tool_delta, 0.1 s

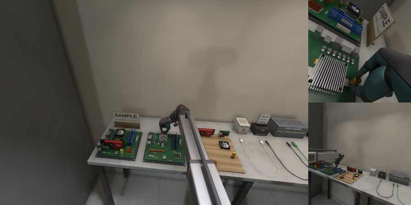R 71 736 808, -1 100 0, -92 -1 40, 0, tips 15 35 123, 18 62 122, 6 35 81, -8 30 74, -17 31 64. Base. Camera 782, 0 52 85, 100 0 0

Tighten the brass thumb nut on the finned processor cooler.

R500500500t502499499i497501500m500500499r500500500l500500500 B500500500
